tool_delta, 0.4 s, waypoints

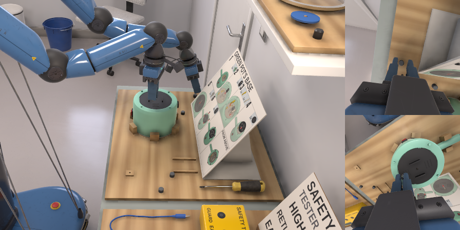R -17 697 1063, 1 100 -2, 24 1 97, 8. L 160 811 1312, 34 94 2, 5 1 -100, 25. Base. Camera 870, 4 59 81, 100 -7 0

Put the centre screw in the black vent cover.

R501544512498500467493 L500500500 B500500500
